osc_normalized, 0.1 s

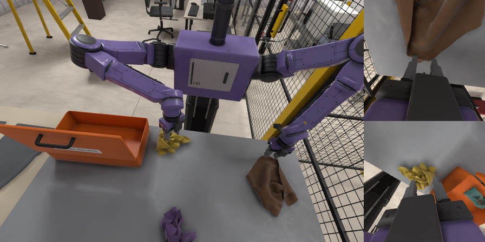R 342 -137 1041, 0 0 -100, 76 -65 0, 44. L 296 364 910, 0 0 -100, 0 -100 0, 37. Base. Camera 748 -62 1657, -62 -5 -78, -14 99 4

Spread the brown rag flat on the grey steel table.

[0.000, 0.000, 0.000, 0.000, 0.000, 0.000, 0.07, -0.004, 0.001, -0.008, 0.000, 0.000, 0.000, 0.22, 0.000, 0.000, 0.000]
